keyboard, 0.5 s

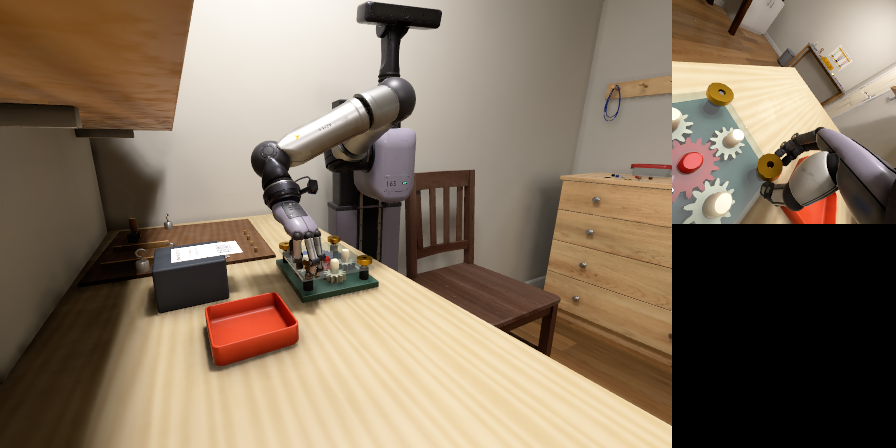R -52 205 495, 0 100 0, 55 0 -83, 31, tips 12 17 104, 20 62 105, 5 61 105, -8 34 53. Base. Camera 1043, 0 25 97, 100 0 0

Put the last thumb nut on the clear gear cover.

> a6 w22 q18 x1 middle 0 1 1
